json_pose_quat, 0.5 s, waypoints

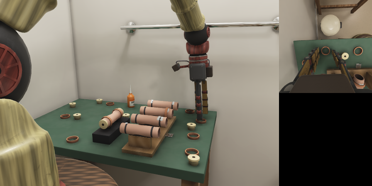R 588 -429 42, -3 -8 -100, -92 38 0, 50. Camera -233 -183 336, 97 -3 -26, -4 -100 -2
{"arm": {"position": [0.588, -0.429, 0.042], "rotation": [0.036, 0.554, -0.831, 0.024], "gripper": 0.050}}

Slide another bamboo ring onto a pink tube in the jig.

{"arm": {"position": [0.588, -0.430, 0.022], "rotation": [0.035, 0.554, -0.832, 0.025], "gripper": 0.030}}
